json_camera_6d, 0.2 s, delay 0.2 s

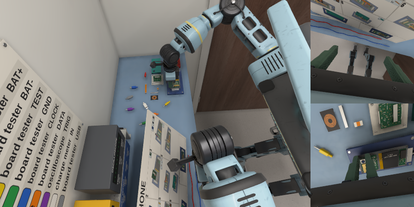R 82 -107 957, 9 54 84, -1 -84 54, 15. L 138 201 549, 9 54 83, -5 -83 55, 110. Base. Camera 796, -9 -54 -83
{"right": {"position": [0.082, -0.107, 0.957], "rotation": [-0.996, 0.054, 0.068, -0.008, -0.838, 0.545], "gripper": 0.015}, "left": {"position": [0.138, 0.201, 0.549], "rotation": [-0.995, 0.090, 0.044, -0.051, -0.834, 0.549], "gripper": 0.110}, "base": [0.000, 0.000, 0.000]}

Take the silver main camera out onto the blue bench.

{"right": {"position": [0.083, -0.104, 0.963], "rotation": [-0.996, 0.054, 0.068, -0.008, -0.839, 0.545], "gripper": 0.015}, "left": {"position": [0.138, 0.201, 0.549], "rotation": [-0.995, 0.091, 0.045, -0.051, -0.834, 0.549], "gripper": 0.110}, "base": [0.000, 0.000, 0.000]}
